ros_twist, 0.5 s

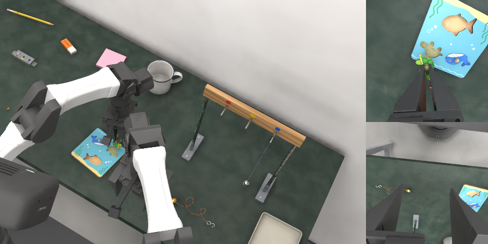R 260 -87 1022, 0 -2 -100, 0 100 -2, 75. L 457 79 859, -5 -5 -100, -34 94 -3, 7. Camera -175 -299 2251, 49 15 -86, 49 -86 13

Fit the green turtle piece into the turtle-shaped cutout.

right_twist: {linear: {x: 0.000, y: 0.000, z: 0.000}, angular: {x: 0.00, y: 0.00, z: 0.00}}
right_gripper: {position: 0.075}
left_twist: {linear: {x: -0.052, y: 0.018, z: 0.008}, angular: {x: 0.04, y: 0.02, z: -1.95}}
left_gripper: {position: 0.006}
